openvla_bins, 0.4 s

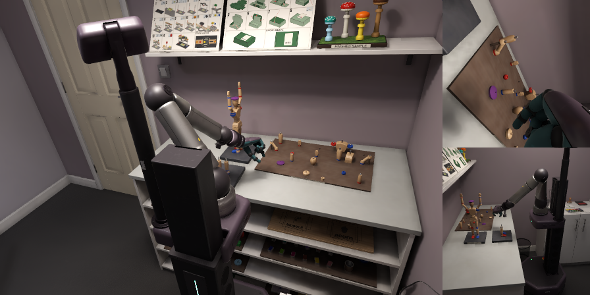R 186 47 1356, 61 77 17, 54 -56 63, 18, tips 15 24 124, 15 70 125, 7 44 74, -10 40 66, -22 39 60. Base. Camera 859, -10 -86 -50

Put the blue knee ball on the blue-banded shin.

202 132 125 126 154 144 47 128 128 128 128 128 128 128 128 128 128 128 128 128 128 128 128 128 128
